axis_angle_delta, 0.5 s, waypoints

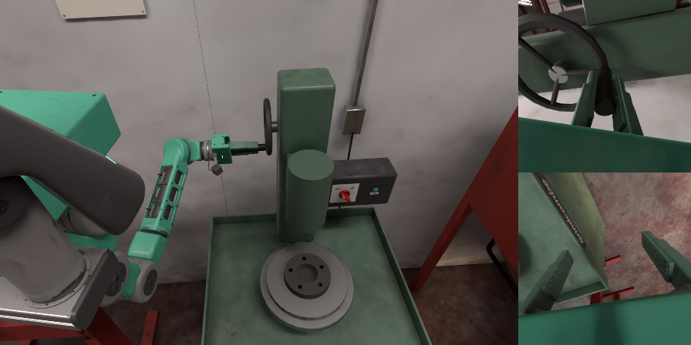R 403 14 181, 0 0 -100, 0 -100 0, 104. L 269 644 433, 98 18 0, -7 39 -92, 20. Base. Camera 383 -106 1034, -11 72 -68, 99 12 -3

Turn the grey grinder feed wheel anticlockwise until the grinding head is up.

right position: 0.0 0.0 0.0; rotation: 0.99 -0.11 0.04 0.1
left position: 1.1 -6.2 3.4; rotation: -0.98 -0.18 -0.01 56.1; gripper: 0.0
base: 0.0 0.0 0.0
